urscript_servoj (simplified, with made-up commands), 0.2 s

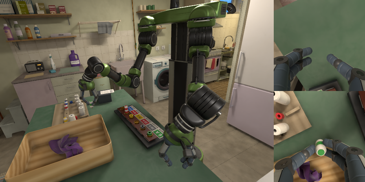R joints -16 37 92 -30 -99 -143, 669 -109 159, 0 0 -100, -83 56 0, 12, tips 0 -15 145, 12 15 146, -12 14 147. L joints 33 34 90 39 -104 125, 598 471 113, 0 0 -100, 77 -63 0, 30, tips 0 24 145, 12 -23 147, -12 -23 147. Torso joints 593. Base. Camera 902 685 529, -55 -74 -38, -78 62 -7
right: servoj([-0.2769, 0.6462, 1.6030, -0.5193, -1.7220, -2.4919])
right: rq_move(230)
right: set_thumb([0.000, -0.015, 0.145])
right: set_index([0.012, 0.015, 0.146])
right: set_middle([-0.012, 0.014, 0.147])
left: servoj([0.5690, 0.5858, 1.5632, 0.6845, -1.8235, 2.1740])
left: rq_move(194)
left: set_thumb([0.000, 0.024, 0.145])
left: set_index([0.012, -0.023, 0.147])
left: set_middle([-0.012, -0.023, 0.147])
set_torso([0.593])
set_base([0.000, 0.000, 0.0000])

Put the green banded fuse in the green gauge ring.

right: servoj([-0.4040, 0.6403, 1.6300, -0.5836, -1.7961, -2.4177])
right: rq_move(255)
right: set_thumb([0.000, -0.007, 0.142])
right: set_index([0.012, 0.009, 0.144])
right: set_middle([-0.012, 0.007, 0.144])
left: set_thumb([0.000, 0.024, 0.146])
